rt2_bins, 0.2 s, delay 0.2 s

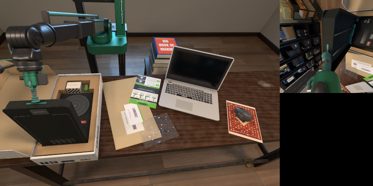R 989 -123 401, 62 0 -79, -77 -23 -60, 40. Camera 1308 149 812, -63 12 -77, 11 99 6

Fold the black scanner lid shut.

0 107 128 125 128 128 128 0
